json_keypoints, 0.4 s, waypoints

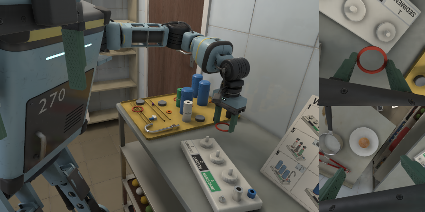R 320 -290 431, 0 0 -100, 0 100 0, 110. L 528 282 119, 0 1 -100, -78 63 1, 57. Base. Camera 500 -466 536, -25 86 -44, 95 30 4
{"right": {"points": [319.8, -290.4, 551.3, 319.7, -355.4, 431.2, 319.8, -225.4, 431.3]}, "left": {"points": [528.3, 281.3, 239.1, 498.3, 306.6, 119.3, 558.5, 258.1, 118.9]}, "base": [0.0, 0.0, 0.000]}

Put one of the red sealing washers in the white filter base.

{"right": {"points": [319.9, -290.6, 551.2, 319.7, -355.4, 431.1, 319.8, -225.4, 431.3]}, "left": {"points": [558.9, 137.4, 232.9, 532.2, 161.6, 112.9, 587.5, 115.2, 112.9]}, "base": [-0.1, 0.0, 0.000]}
